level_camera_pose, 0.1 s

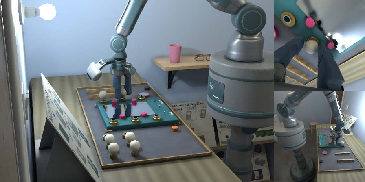R -74 601 1617, 0 100 0, -71 0 -71, 45. Base. Camera 663, 0 34 94, 100 -1 0
R481650654500600500429500429045 B500500500

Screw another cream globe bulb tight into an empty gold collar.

R484650653500600500468500405045
